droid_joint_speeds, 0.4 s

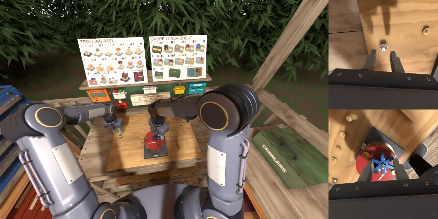R joints -45 36 -21 102 -7 54 83, 416 -28 153, 0 0 -100, -78 -63 0, 46. L joints 6 42 3 87 -28 54 4, 530 250 75, 0 0 -100, -17 -99 0, 32. Torso joints 566. Base. Camera 55 -10 723, 71 -10 -70, -14 -99 0

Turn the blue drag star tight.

[0.01, 0.00, 0.01, 0.00, -0.01, 0.00, -0.04, 0.43, 0.00, 0.00, 0.00, 0.00, 0.00, 0.00, 0.00, 0.71, 0.000, 0.000, 0.000, 0.000]
